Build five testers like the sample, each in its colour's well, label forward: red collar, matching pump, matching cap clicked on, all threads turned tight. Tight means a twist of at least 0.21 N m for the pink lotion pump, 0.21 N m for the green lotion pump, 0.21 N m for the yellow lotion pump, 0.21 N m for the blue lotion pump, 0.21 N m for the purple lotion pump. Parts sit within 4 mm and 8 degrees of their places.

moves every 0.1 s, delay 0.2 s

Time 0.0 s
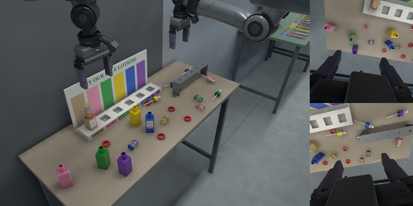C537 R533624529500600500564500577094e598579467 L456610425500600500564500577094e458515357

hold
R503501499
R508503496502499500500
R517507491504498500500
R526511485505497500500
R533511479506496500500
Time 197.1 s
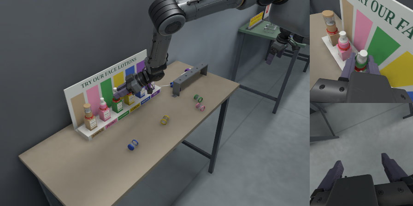C537 R678672581498598520578489561094e732625497 L457668487414550491490499599029e514564445

hold
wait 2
L499500500
L499501500500500500513
hold
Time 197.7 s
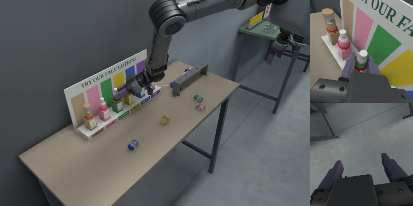C537 R678672581498598520578489561094e732625497 L457669487414550492490500599029e514564445

hold
hold
hold
hold
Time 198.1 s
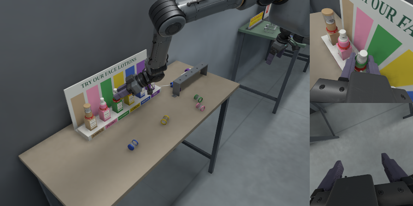C537 R678672581498598520578489561094e732625497 L457669487414550492490500599042e514564445

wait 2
L501498500501499496500
L502496501503498491500
L501497501506497483500
L500501500509495474500
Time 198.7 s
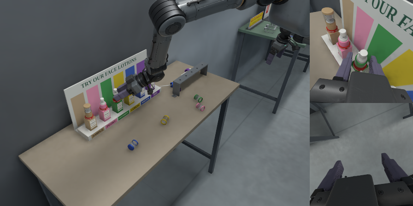C537 R678672581498598520578489561094e732625497 L457668487416554491489499599042e514561445

L500502499509493468500
L500502499509492465500
L501502500508491465500
L501502500507491467500
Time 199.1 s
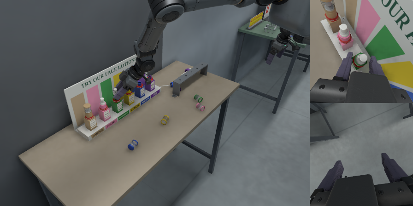C537 R678672581498598520578489561094e732625497 L458669487445583494479493598042e513551445

L501502500505492471500
L501502500504493476495
L502504501502495484500
L502506501501498491474
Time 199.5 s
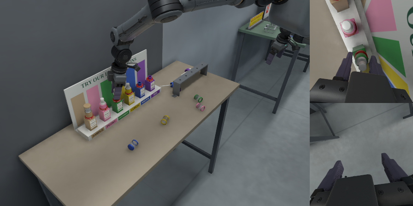C537 R678672581498598520578489561094e732625497 L457669486488599499464497593042e512560448

hold
hold
hold
hold
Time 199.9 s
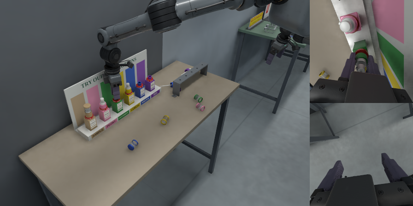C537 R678672581498598520578489561094e732625497 L458671487500600500461500592029e512565452

hold
L500501500500515500500
L500501500500532500500
L500502500500544500500
L500502499500552500500
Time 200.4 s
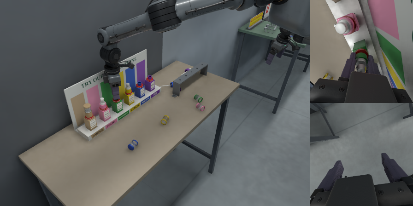C537 R678672581498598520578489561094e732625497 L458671487500600500483500599029e512565452

L500502499500555501500
L500502499500556501500
L500502499500557500500
L500502499500557500500
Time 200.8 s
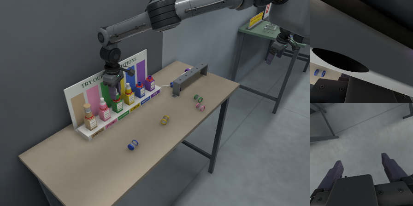C537 R678672581498598520578489561094e732625497 L458671487500600500560499580029e512564452

L500502499500556501500
L500502499500556501500
L500502499499556501500
L500502499499556501500
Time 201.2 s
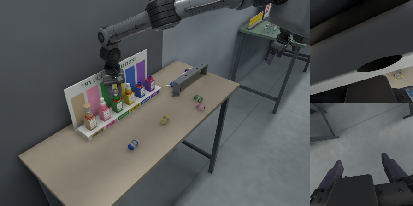C537 R678672581498598520578489561094e732625497 L458671487501600501600499508029e512564453

L500502499500556501500
L500502499500557500500
L500502499500557500500
L500502499500552501510
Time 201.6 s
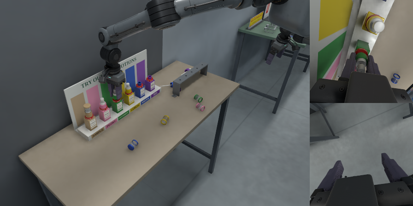C537 R678672581498598520578489561094e732625497 L458671487501600500571500430029e511563453

L500502499500532501508
L499502500500512500500
hold
hold
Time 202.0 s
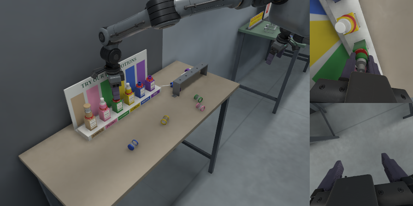C537 R678672581498598520578489561094e732625497 L458671487501600500529500404029e511563453

L500501499
L500500499500497501500
L500500500500485501500
L500500500500471500500
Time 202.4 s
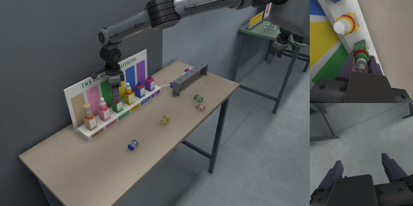C537 R678672581498598520578489561094e732625497 L458671487500600500530500405037e511563453

L500500500500458500500
L500500500500450500500e499500501
L500500500500447500500
L500500500500446500500
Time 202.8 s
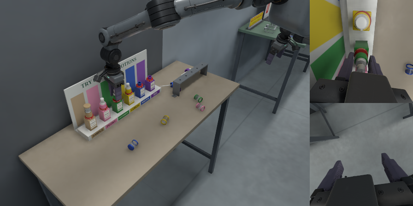C537 R678672581498598520578489561094e732625497 L458672487500600500578500437037e511563453

L500500499500446500500
L500500500500446500500
L500500501500446500500
L500500500500446500500
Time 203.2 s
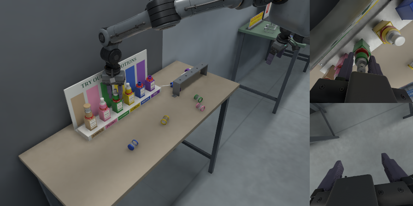C537 R678672581498598520578489561094e732625497 L458671487500600500599500514037e512563452

L500500500500446500500
L500500500500446500500
L500500500500447500500
L500500500500450500480
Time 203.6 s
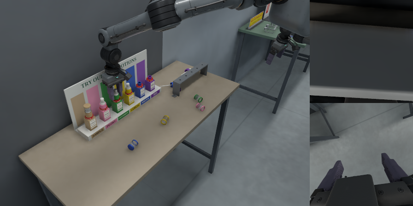C537 R678672581498598520578489561094e732625497 L458672487500600500557500582037e512565452

L500500500500469500500
L500500500500489500500
hold
hold
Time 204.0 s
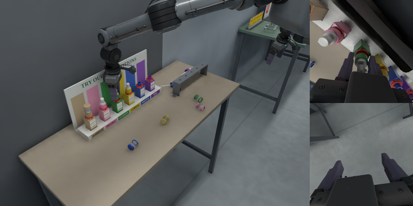C537 R678672581498598520578489561094e732625497 L458671487500600500512500599037e512566452

hold
L500500500500503500500
L500500500500515500500
L500500500500529500500
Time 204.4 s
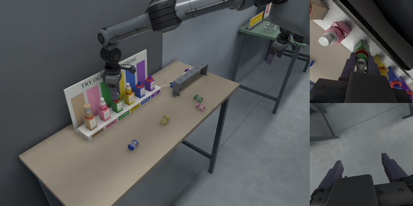C537 R678672581498598520578489561094e732625497 L458671487500600500514500599029e512566452

L500500500500542500500
L500500500500550499500e499495503
L500500500500553499500
L501500500500554500500
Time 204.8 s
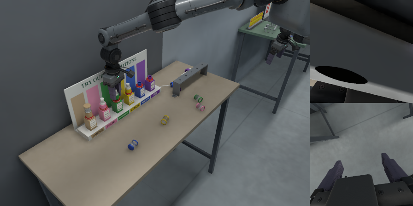C537 R678672581498598520578489561094e732625497 L458671487500600500566500575029e512564453

L501500499500554500500
L500500499500554500500
L500500499500554500500
L500500499499554500500
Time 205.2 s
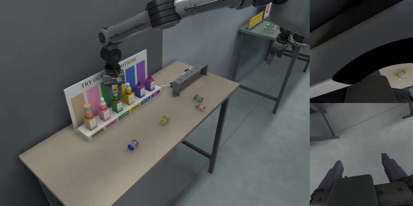C537 R678672581498598520578489561094e732625497 L458672487500600501600500503029e512563453

L500500500499554500500
L500500500499554500500
L500500499500554500500
L500500499500550500510
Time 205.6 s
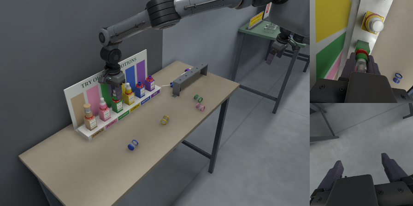C537 R678672581498598520578489561094e732625497 L458672487500600500570500429029e511563453

L500500499499531500508
L500500499499511500500
hold
L500500500500497500500
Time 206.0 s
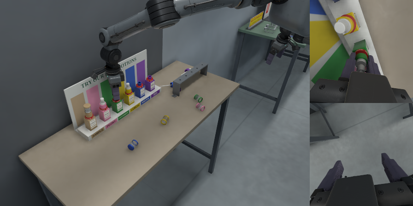C537 R678672581498598520578489561094e732625497 L458672487500600500529500404039e511562453

L500500501500485500500
L500500501500471500500
L500500500500458500500
L500500500500450500500
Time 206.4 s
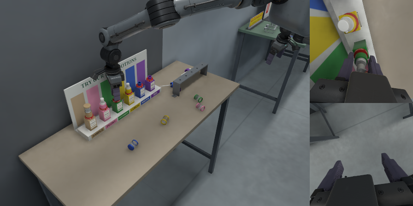C537 R678672581498598520578489561094e732625497 L458672487500600500549500413037e511563453

L500501500500447500500
L501501500500446500500
L501500500500446500500
L500499500500446500500
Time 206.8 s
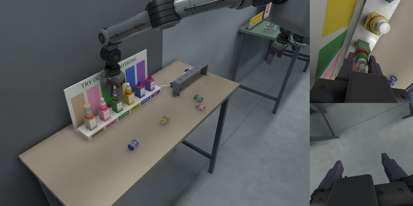C537 R678672581498598520578489561094e732625497 L458672487500600500597500474037e512564453

L499500500500446500500
L500500500500446500500
L500500500500446500500e500499500
L500500500500446500500
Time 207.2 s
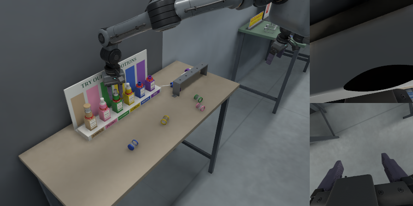C537 R678672581498598520578489561094e732625497 L458672487500600500585500553037e512565453

L500499500500446500500
L500500499500450500479
L500500500500469500500
hold
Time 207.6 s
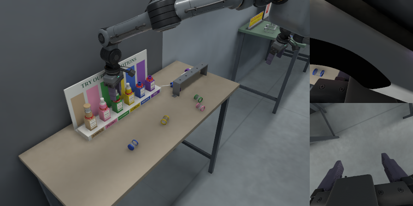C537 R678672581498598520578489561094e732625497 L458672487500600500522500598037e512565452

hold
hold
L500500500500500500500
hold
hold
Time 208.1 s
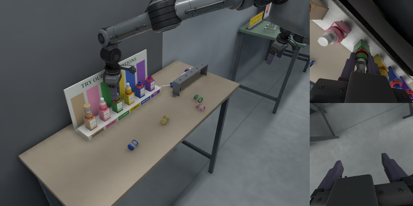C537 R678672581498598520578489561094e732625497 L458672487500600500512500599029e512565452

L500500500500515500500
L500500500500531500500
L500500500500542500500
L500500500500550500500
L500500500500553500500
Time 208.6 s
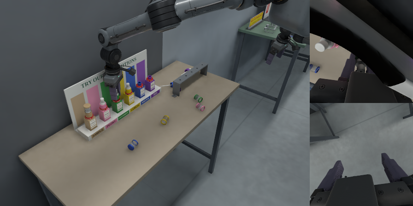C537 R678672581498598520578489561094e732625497 L458672487500600500542500591029e512565453

L500500500500554500500
L500500499500554500500
L500500499500554500500
L500501500500554500500
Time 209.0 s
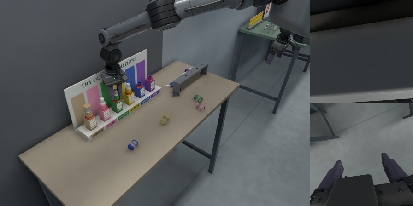C537 R678672581498598520578489561094e732625497 L458672487500600500595500533029e512564453

L500501500499554500500
L500501500499554500500
L500501499500554500500
L500501499500554500500
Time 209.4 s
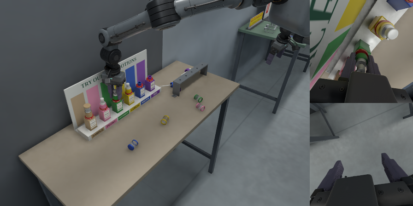C537 R678672581498598520578489561094e732625497 L458672487500600500588500453029e511563453

L500501499500550500510
L500501499499531501508
L500500499499511501500
hold
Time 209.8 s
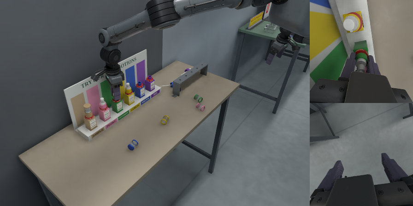C537 R678672581498598520578489561094e732625497 L458672487500600501533500406029e511563453

L500500500500497500500
L500500501500485500500
L500500501500471500500
L500500500500458500500
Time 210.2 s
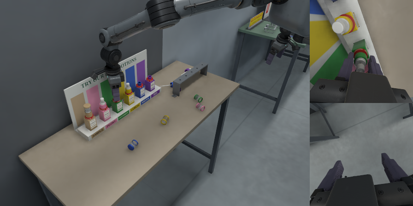C537 R678672581498598520578489561094e732625497 L458672487500600500533500406037e511563453

L500500500500450500500
L500500500500447500500
L500500500500446500500
L500500500500446500500e500499501
